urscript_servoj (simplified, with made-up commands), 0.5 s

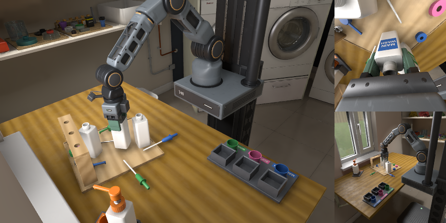R joints -1 38 94 0 48 54, 553 12 138, 0 0 -100, -79 -61 0, 52. Torso joints 535. Base. Camera 849 693 647, -51 -66 -55, -77 64 -5
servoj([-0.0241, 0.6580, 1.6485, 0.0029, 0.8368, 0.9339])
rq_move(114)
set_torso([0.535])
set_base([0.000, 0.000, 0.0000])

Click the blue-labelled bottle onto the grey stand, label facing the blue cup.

servoj([-0.0357, 0.4766, 1.5730, 0.0023, 1.0937, 0.9465])
rq_move(137)
set_base([0.000, 0.000, 0.0001])
